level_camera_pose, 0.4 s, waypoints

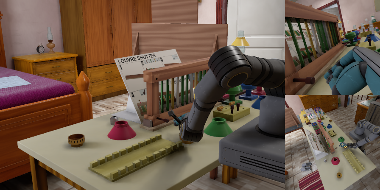R 119 426 1216, -54 39 75, 71 -26 65, 0, tips 18 38 68, 15 41 105, 5 37 62. Base. Camera 479, -1 25 97, 100 3 0
R530606554446539575571474565000t500500500i500500500m500500500 B500500500

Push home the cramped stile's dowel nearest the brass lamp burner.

R527608557451546574572474564000i500499500
